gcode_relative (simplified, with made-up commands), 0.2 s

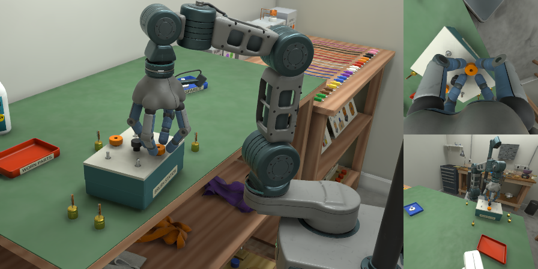R 458 178 1173, 0 0 -100, 6 100 0, 34, tips 0 -27 157, 27 0 157, 0 27 157, -27 0 157. Base. Camera 151 1064 1653, 21 -87 -44, -97 -25 5

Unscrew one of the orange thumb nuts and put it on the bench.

G91 G1 X-0.3 Y0.1 Z1.1 A0.1 B0.0 C-23.5 S34.5
